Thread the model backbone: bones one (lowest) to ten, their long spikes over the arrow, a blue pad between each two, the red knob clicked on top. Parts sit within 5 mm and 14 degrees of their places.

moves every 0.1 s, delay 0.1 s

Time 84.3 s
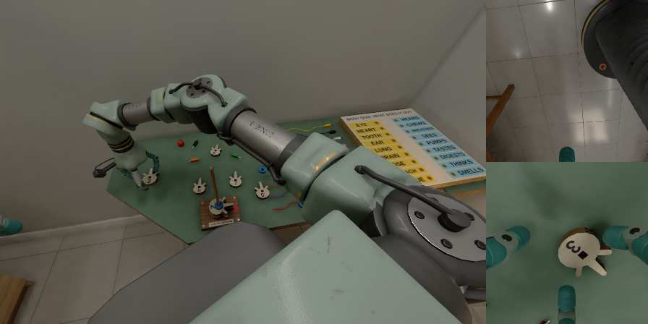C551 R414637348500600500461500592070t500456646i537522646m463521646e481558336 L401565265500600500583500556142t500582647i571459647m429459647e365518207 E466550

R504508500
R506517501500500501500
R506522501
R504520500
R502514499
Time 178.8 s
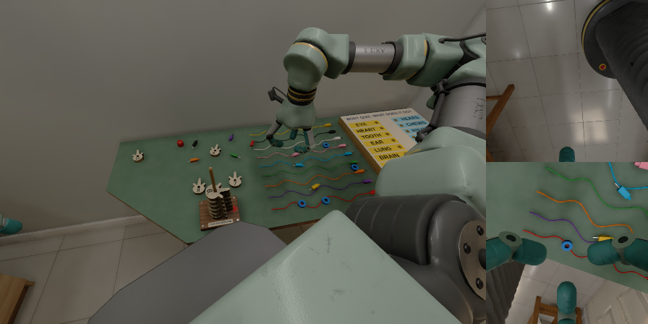C551 R534604350501600500600499509038t500473633i523514633m477513633e604547330 L401565266500600500583500556142t500582647i571459647m429459647e364519207 E466550

R550542494
R547543488
R545543481
R541542473
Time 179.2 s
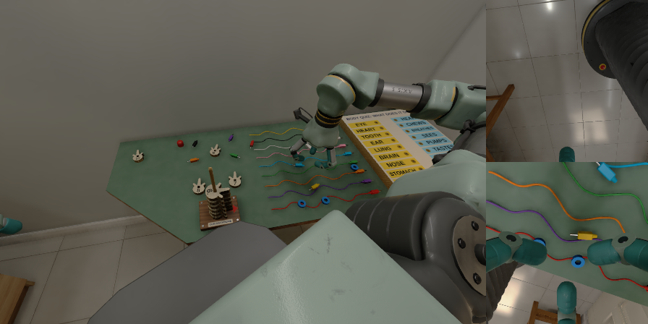C551 R552620348499600500600501508038t500473633i523514633m477513633e617558314 L401565266500600500583500556142t500582647i571459647m429459647e364519207 E466550

R536540466
R528534463
R520525466e513503467
R511514477e507499481
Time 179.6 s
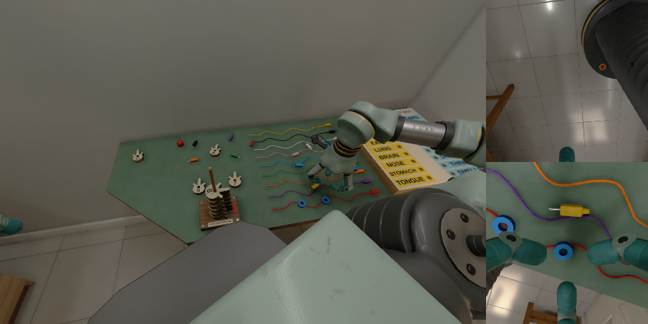C551 R564634336499600500600501508038t500473633i523514633m477513633e624563298 L401565266500600500583500556142t500582647i571459647m429459647e363519208 E466550

Re502497494
hold
hold
hold
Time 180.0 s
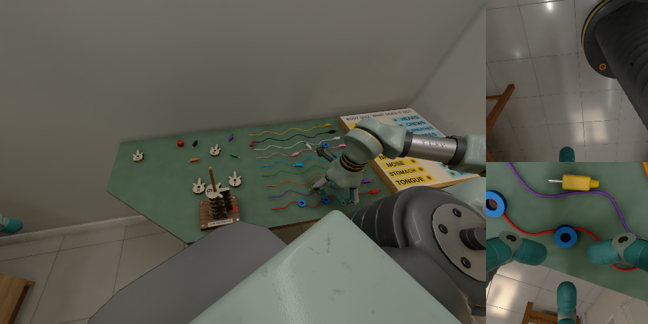C551 R566637332499600501600500508038t500473633i523514633m477513633e625562296 L401565266500600500583500556142t500582647i571459647m429459647e364519208 E466550

R499514499e497495510
R499529499499500499500e494490521
R499534499e491487527
R499526500e492491522
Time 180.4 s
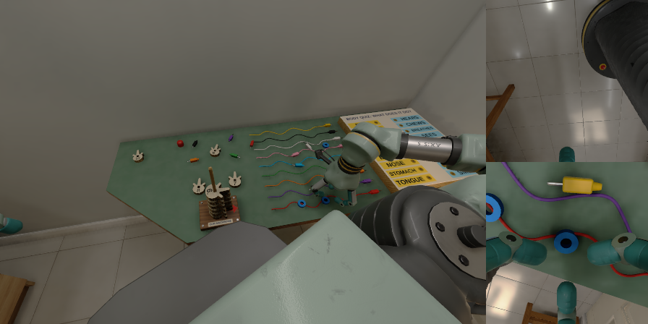C551 R566643333500600500600500508038t500473633i523514633m477513633e623560302 L401565266500600500583500556142t500582647i571459647m429459647e364519208 E466550

R500516499e495492514
R500509498e496496509
R500504498e498496506
hold
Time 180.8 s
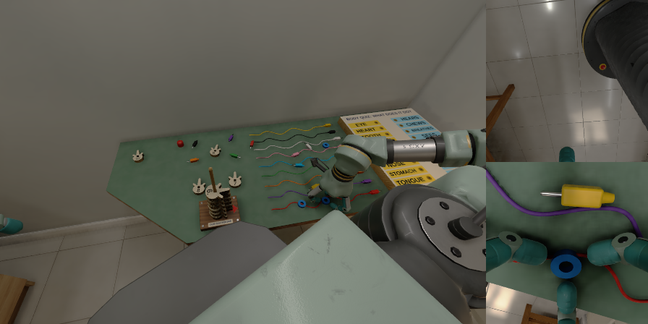C551 R566650332500600499600500508038t500473633i523514633m477513633e621558305 L401565266500600500583500556142t500582647i571459647m429459647e364519207 E466550

hold
Rt500504500i496498500m504498500
Rt500505500
Ri496497500m504498500
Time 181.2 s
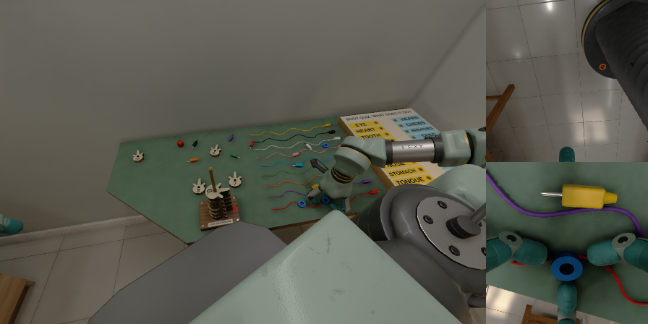C551 R566650332500600499600500508034t500475633i522513633m478512633e621558305 L401566266500600500583500556142t500582647i571459647m429459647e364519208 E466550

Rt500503500i496497500m504498500
Rt500503500i496497500m504498500
Rt500503500i496498500m504497500
Rt500504500i495498500m504497500
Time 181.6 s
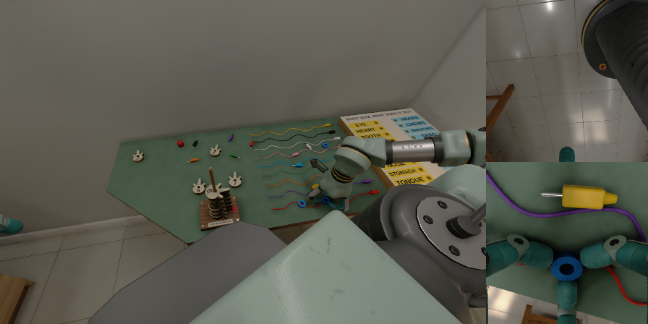C551 R566650332500600499600500508024t500480633i517510633m483510633e621558305 L401566266500600500583500556142t500582647i571459647m429459647e364519208 E466550

Rt500499500i499500500m501500500
Rt500501498i497498497m503498497
Rt500502497i496497496m505498496
Rt500503498i496498497
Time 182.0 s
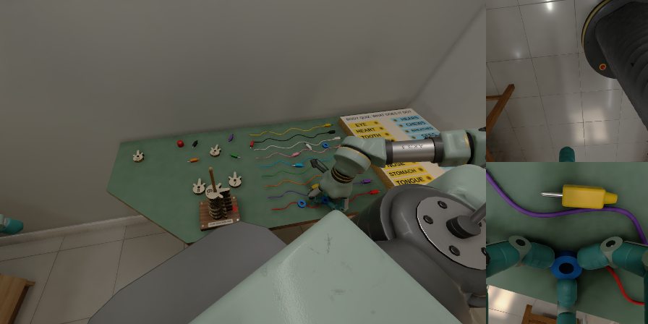C551 R566650332500600499600500508021t500480632i516508632m484509632e621558305 L401566266500600500583500556142t500582647i571459647m429459647e364519208 E466550

Rt500503499i495498498m505498498
hold
hold
hold
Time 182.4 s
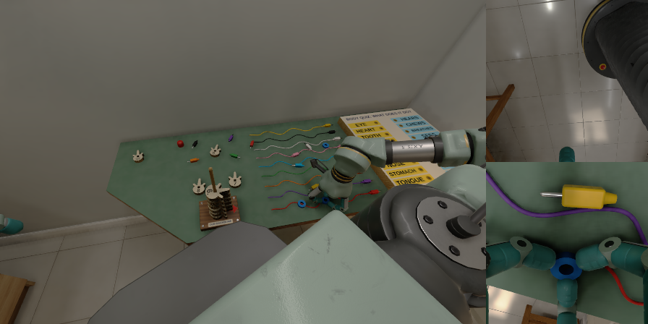C551 R566650332500600499600500508019t500481632i515508632m485509632e621558305 L401566266500600500583500556142t500582647i571459647m429459647e364519208 E466550

hold
R499498499t500501500i497499499m502498499
hold
hold
Rt500502499
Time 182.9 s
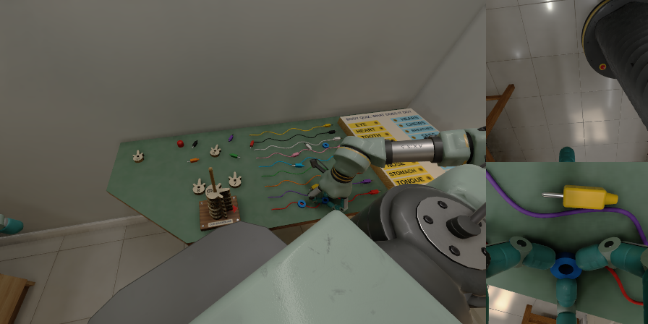C551 R566650332500600499600500508020t500481633i515508632m485508632e621558306 L401566266500600500583500556142t500582647i571459647m429459647e364519208 E466550

hold
hold
R507486501e506495490
R514472504e510491480
R515456509
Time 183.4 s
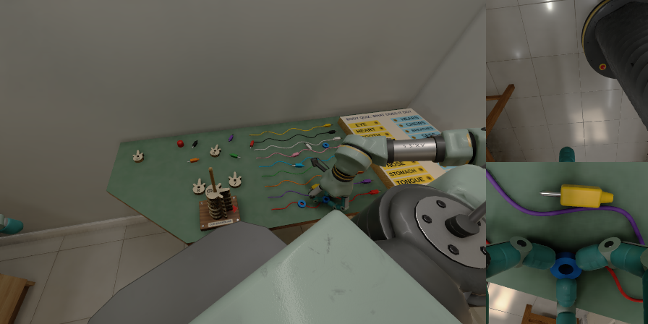C551 R568646333500600499600500508020t500481632i515508632m485508632e623556302 L401566266500600500583500556142t500582647i571459647m429459647e364519207 E466550

R510446513
R499441518m504498498
R489441520500500500500t500503498i497498498
R478443520e491499523
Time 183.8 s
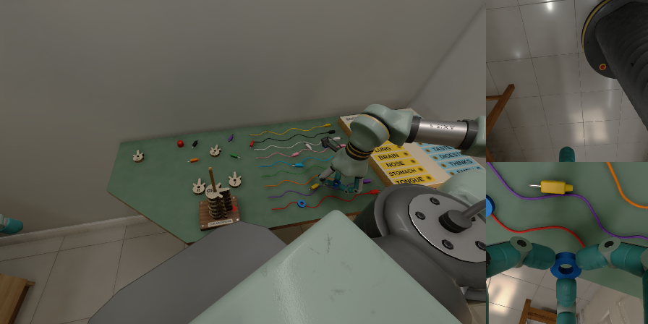C551 R569627339500600500600500508020t500481632i515508632m485508632e624553299 L401565266500600500583500556142t500582647i571459647m429459647e363519208 E466550

R470445519i496498498
R464448517
R459451514500500500500
R454455511
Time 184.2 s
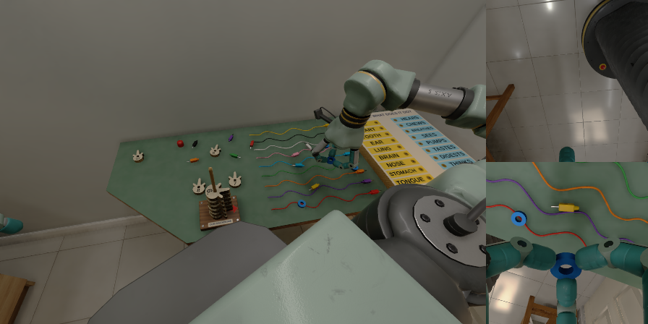C551 R557608346500600500600500508019t500481632i515508632m485508632e618552311 L401565266500600500583500556142t500582647i571459647m429459647e364519208 E466550

R451458508
R448461505
R446464501t500501500i498499499m503498498
R444467496
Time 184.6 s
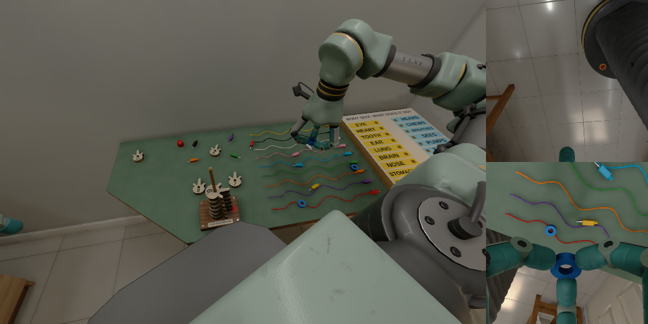C551 R541595348500600500600500508019t500481632i515508632m485508632e609550325 L401565266500600500583500556142t500582647i571459647m429459647e364519207 E466550

R443471492e449482543
R442475488
R442478484
R442482479
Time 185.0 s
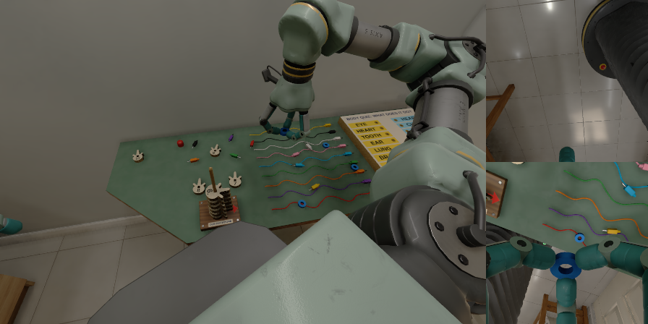C551 R518584345500600500600500508020t500481632i515508632m485508632e586543344 L401565266500600500583500556142t500582647i571459647m429459647e364519207 E466550

R442485475500500501500
R443489471
R445492468
R447495464
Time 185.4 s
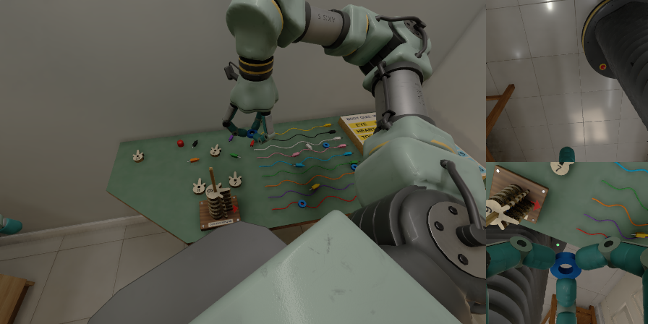C551 R497580336500600500600500508020t500481633i515508632m485508632e562539354 L401565266500600500583500556142t500582647i571459647m429459647e364519207 E466550

R449498463
R456500464
R465501469
R480501480
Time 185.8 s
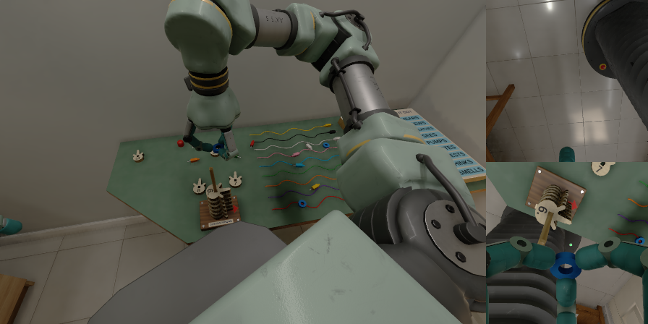C551 R481580323500600501600500508020t500481633i515508632m485508632e539538357 L401565266500600500583500556142t500582647i571459647m429459647e364519207 E466550

hold
hold
hold
hold
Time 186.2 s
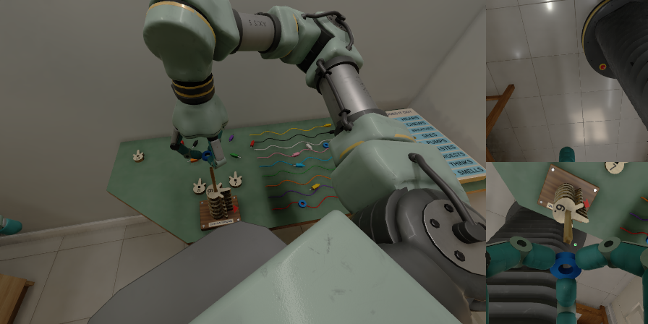C551 R478580321500600500600500508020t500481633i515508632m485508632e536539357 L401565266500600500583500556142t500582647i571459647m429459647e364519207 E466550

hold
hold
hold
hold
hold
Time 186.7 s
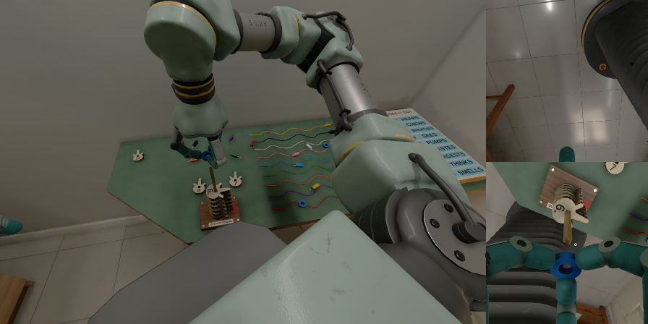C551 R478580321500600500600500508020t500481633i515508632m485508632e536539357 L401565266500600500583500556142t500582647i571459647m429459647e364519207 E466550

R502508500
R502516499
R502521499
R502518499
R502513500
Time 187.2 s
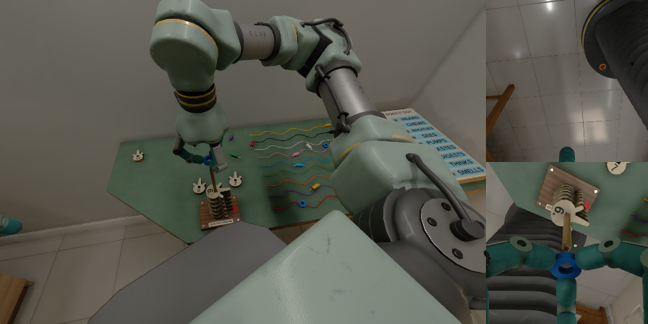C551 R479586321500600500600500508020t500481633i515508632m485508632e537543357 L401565266500600500583500556142t500582647i571459647m429459647e364519207 E466550

R501509499
R501506499
R501504499
R501504500
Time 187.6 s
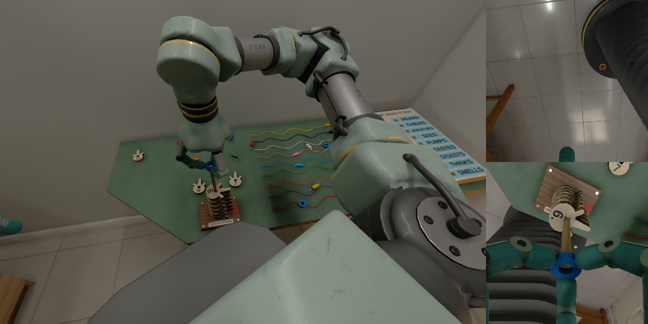C551 R479589321500600500600500508020t500481633i515508632m485508632e537545357 L401565266500600500583500556142t500582647i571459647m429459647e364519207 E466550

R501503500
R501503499
R501503499
R501505499
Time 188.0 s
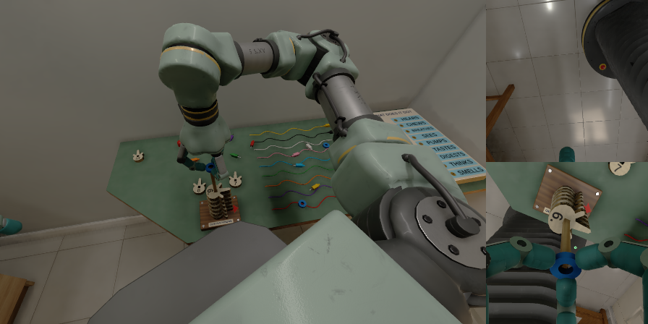C551 R479591321500600500600500508020t500481633i515508632m485508632e537546358 L401565266500600500583500556142t500582647i571459647m429459647e364519207 E466550

R501506499
R501509499
R501514499
R501529499
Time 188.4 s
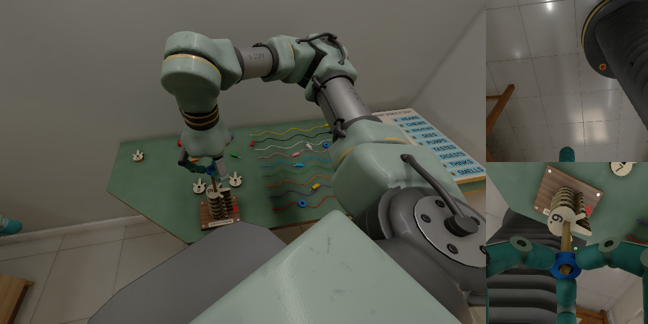C551 R479594321500600500600500508020t500480633i516508632m485508632e537549358 L401565266500600500583500556142t500582647i571459647m429459647e364519207 E466550

R501540500
R501539499t500503498m502498498
R501526499t500502499i498499499m502498499
R501512499t500501500i499500500m501499500
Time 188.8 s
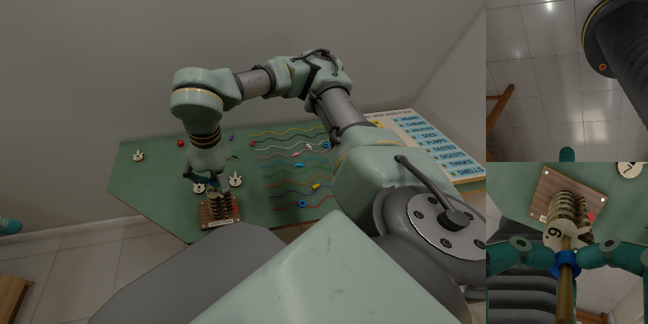C551 R479607321500600500600500508021t500480632i516508632m484508632e538557358 L401565266500600500583500556142t500582647i571459647m429459647e364519207 E466550

R501504499t500499500i501500500m500501500
Rt500498500i502501500m499501500
Rt500496500i503502500m497502500
Rt500495500i504502500m496502500
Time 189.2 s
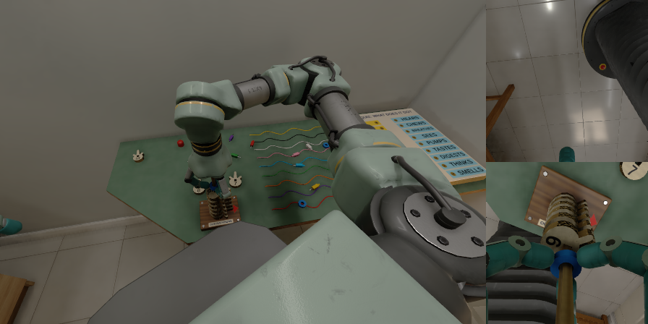C551 R479609321500600500600500508024t500479633i517509633m483509633e538558358 L401565266500600500583500556142t500582647i571459647m429459647e364519207 E466550

Rt500495500i505504500m494503500
hold
Rm497502500
hold
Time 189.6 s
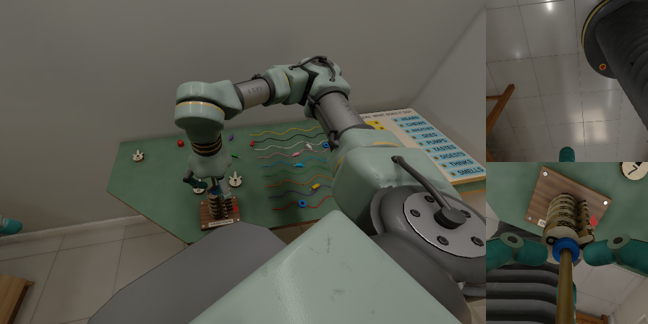C551 R479609321500600500600500508035t500473633i522512633m478512633e538558358 L401565266500600500583500556142t500582647i571459647m429459647e364519207 E466550

hold
hold
R489491500
R475483501e474494499
R461474507e464485498
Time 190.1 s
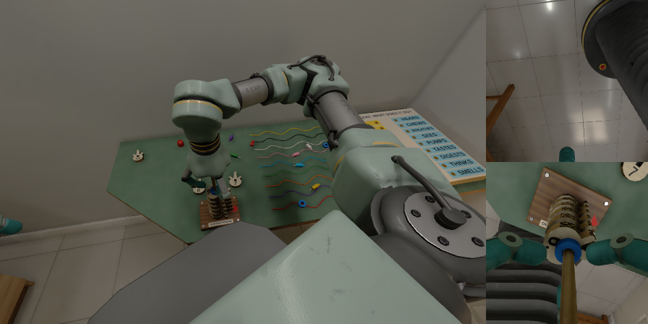C551 R475607321500600500600500508037t500473633i523513633m477513633e534557357 L401565266500600500583500556142t500582647i571459647m429459647e364519207 E466550

R455471515
R456472528
R463477539t500497500i503502500m497502500
R479490549t500493504i510506507m490506507
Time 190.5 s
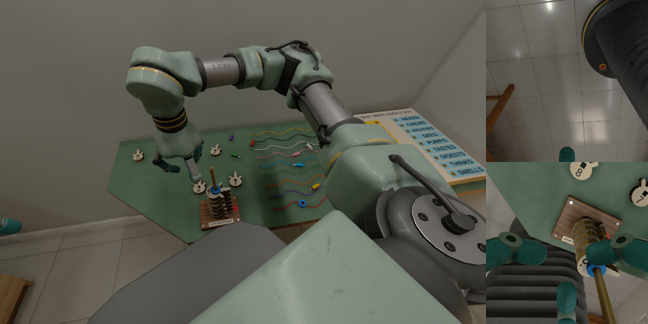C551 R460597330500600500600500508038t500472633i523513633m476513633e524548356 L401565266500600500583500556142t500582647i571459647m429459647e365518207 E466550

R495504553t500489507i510506507
R514520548500503501500
R528532539500507501500t500494504
R537540525500509500500t500496502
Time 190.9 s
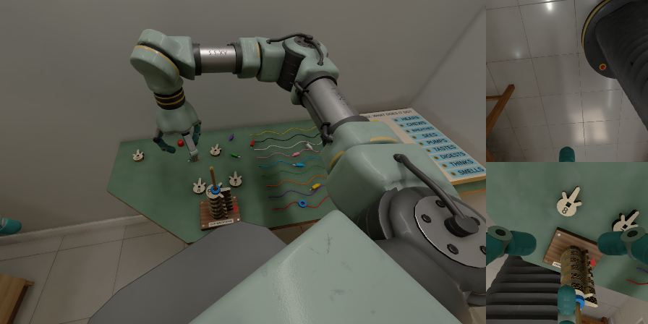C551 R461603348500600499600500505060t500462640i533519640m467519640e531550357 L401565265500600500583500556142t500582647i571459647m429459647e365518207 E466550

R542544514501510500500t500499500
R543546503501510500500t500501499
R543546497500511500500t500502499e541535495
R542545491500511500500t500501500
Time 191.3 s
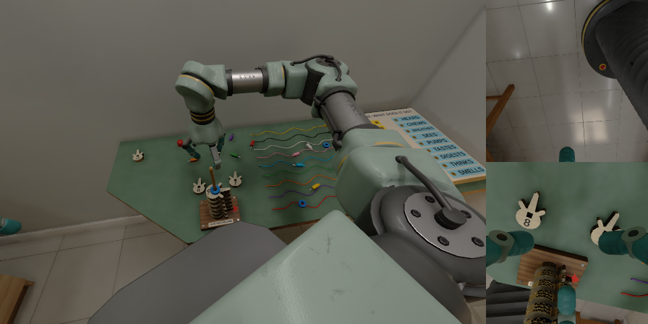C551 R476620351500600500600500492060t500462640i533519640m467519640e546561357 L401565265500600500583500556142t500582647i571459647m429459647e364518207 E466550

R542544487500510500500
R537539486500509500500
R530532487500507500500
R518518491500505500500
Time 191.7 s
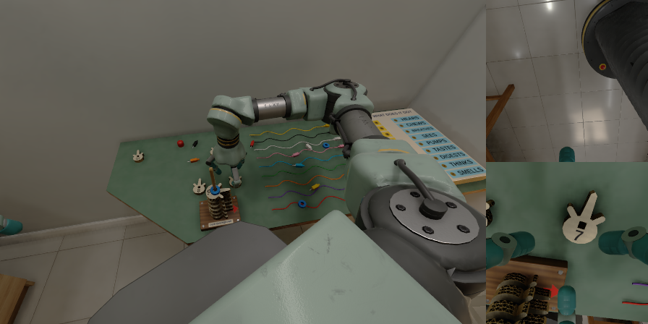C551 R489635347500600499598500480060t500462640i533519640m467519640e559571353 L401565265500600500583500556142t500582647i571459647m429459647e364519207 E466550

R508508495
hold
hold
hold
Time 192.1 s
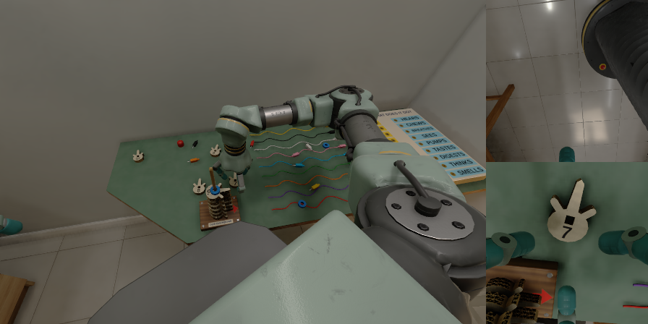C551 R491637346500600500598500478060t500462640i533519640m467519640e561573353 L401565266500600500583500556142t500582647i571459647m429459647e364519207 E466550

R501510500
R501521501
R501527501
R501523500
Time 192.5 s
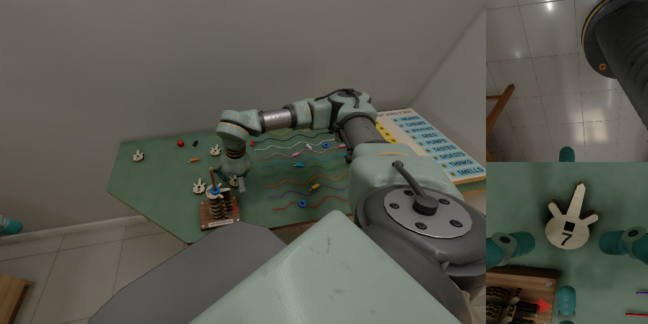C551 R491643346500600499598500478060t500462640i533519640m467519640e561576352 L401565266500600500583500556142t500582647i571459647m429459647e364519207 E466550

R501515499
R501510499501500500500t500502498i497498495m503498495
R500505500t500511493i490494493m510494493
R500504499t500511493i490494494m510494494
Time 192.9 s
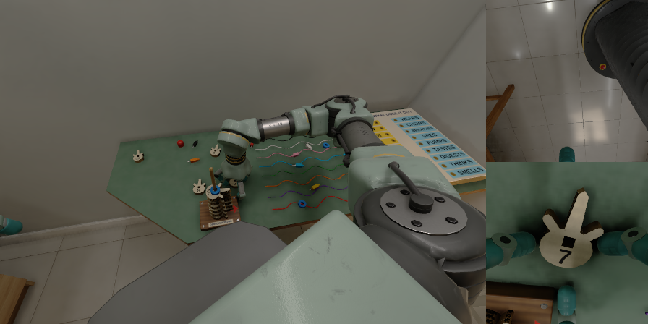C551 R491648346500600500598500478052t500465638i529517636m471517636e561578351 L401565266500600500583500556142t500582647i571459647m429459647e364519207 E466550

R500503499i491495497m509495497
Rt500501502i501500500m498502501
R501501499t500497504i499497499m499501500
hold
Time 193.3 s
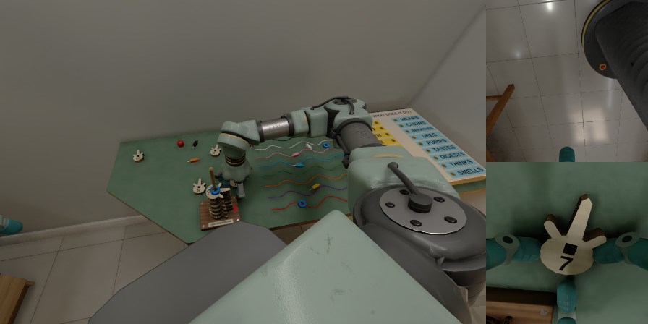C551 R491649346500600500598500478045t500468637i526516634m475514634e560579351 L401565266500600500583500556142t500582647i571459647m429459647e364519207 E466550

Rt500501499i495495496m504498496
Rt500507494i492494496m507496496
Rt500508493i492494497
Ri494494498
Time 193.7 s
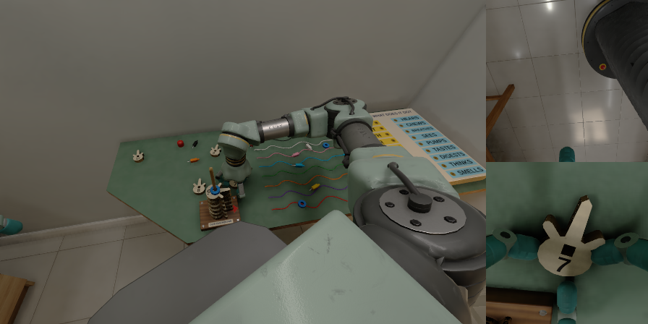C551 R491650346500600500598500478038t500469634i524516633m481511630e561579351 L401565266500600500583500556142t500582647i571459647m429459647e364519207 E466550

Rt500506497m502499500
R501497499
R501486501500503500500
R502473502500506500500
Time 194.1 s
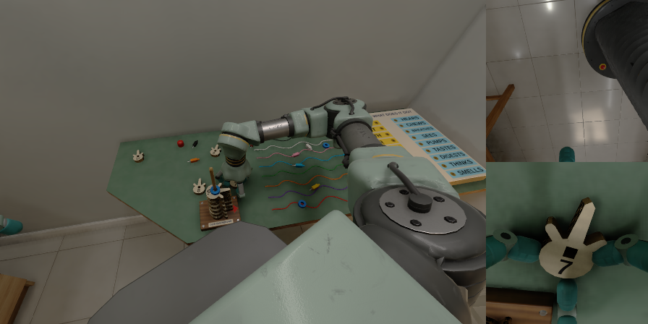C551 R491648346500600500597500478037t500469634i524516633m483510630e561578351 L401565266500600500583500556142t500582647i571459647m429459647e364519207 E466550

R502460503499512500500
R502454503499516500500i495491497
R502450502499520500500
R501450501499521499500
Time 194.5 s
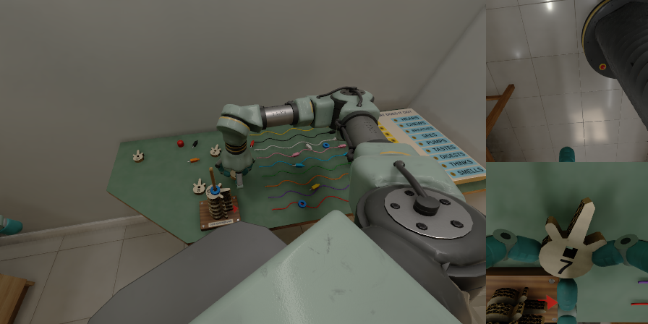C551 R492633347500600499592500460037t500469634i524516633m483510630e562571353 L401565266500600500583500556142t500582647i571459647m429459647e364519207 E466550

R500450499499521499500
R498450498499521499500
R497450495499521499500
R496450493499521499500
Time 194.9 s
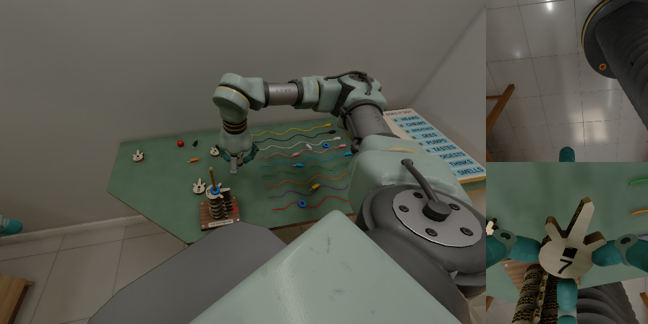C551 R491615347500600498578499437037t500469634i524516633m483510630e561563354 L401565266500600500583500556142t500582647i571459647m429459647e364519207 E466550

R495451491500521499500
R494451489500521499500
R492453486500522499500
R489455482499521500500
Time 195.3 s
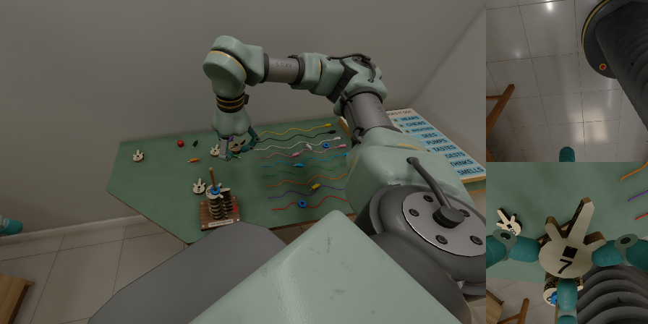C551 R489598344501600498558498419037t500469634i524516633m483510630e556555356 L401565266500600500583500556142t500582647i571459647m429459647e364519207 E466550

R486458478499521500500
R484461474499521499500
R481467469499521499500
R478473465499521499500
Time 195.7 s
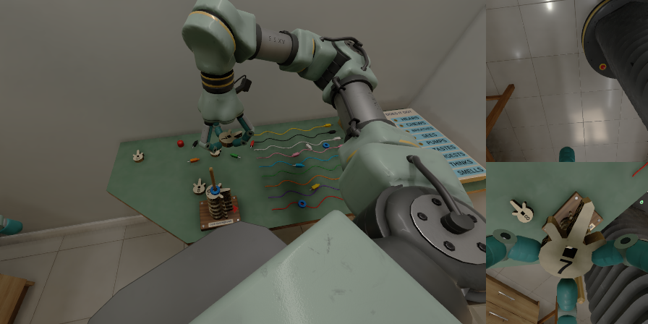C551 R483584335500600497534497406037t500469634i524516633m483510630e546548357 L401565266500600500583500556142t500582647i571459647m429459647e364519207 E466550

R476482462499521499500e454495500
R475490461499521499500e454496498
R478498464499519499500e460499497
R482502470499516499500
